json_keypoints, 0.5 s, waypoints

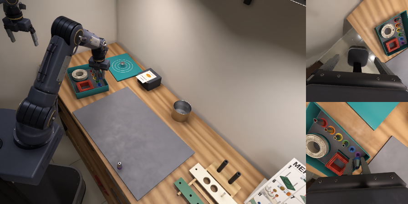R 516 -315 958, -1 0 -100, -9 -100 0, 22. L 472 57 1154, 0 0 -100, 0 -100 0, 110. Base. Camera -399 -638 1791, 68 -1 -73, 11 -99 12
{"right": {"points": [517.0, -314.5, 1078.0, 518.4, -293.4, 958.0, 514.4, -335.7, 958.1]}, "left": {"points": [472.5, 57.0, 1273.7, 472.4, -7.8, 1153.6, 472.3, 122.2, 1153.8]}, "base": [0.0, 0.0, 0.000]}

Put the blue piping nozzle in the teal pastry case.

{"right": {"points": [533.9, -294.0, 1052.3, 535.4, -274.3, 932.3, 531.8, -313.7, 932.3]}, "left": {"points": [472.8, 57.1, 1273.6, 472.5, -7.8, 1153.6, 472.5, 122.2, 1153.7]}, "base": [0.2, 0.1, 0.000]}
